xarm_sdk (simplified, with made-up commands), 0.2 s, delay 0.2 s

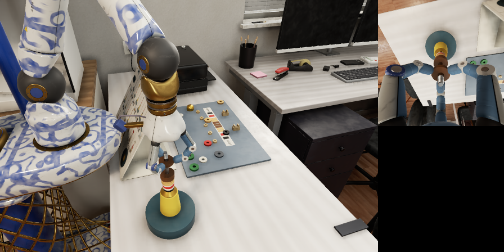R 339 -256 211, 0 0 -100, 63 78 0, 30, tips 0 -24 132, 20 11 132, -19 11 132. Base. Camera 284 -670 607, 21 79 -57, 96 -27 -1
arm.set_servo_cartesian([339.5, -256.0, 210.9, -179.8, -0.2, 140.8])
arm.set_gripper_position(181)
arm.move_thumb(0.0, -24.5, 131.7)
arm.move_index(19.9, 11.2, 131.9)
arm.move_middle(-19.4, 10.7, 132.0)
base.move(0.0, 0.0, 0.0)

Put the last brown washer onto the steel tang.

arm.set_servo_cartesian([339.4, -256.3, 179.1, -179.8, 0.0, 140.8])
arm.set_gripper_position(94)
arm.move_thumb(0.0, -21.8, 130.7)
arm.move_index(15.9, 9.2, 129.4)
arm.move_middle(-15.2, 8.7, 129.9)
base.move(0.1, 0.1, 0.0)
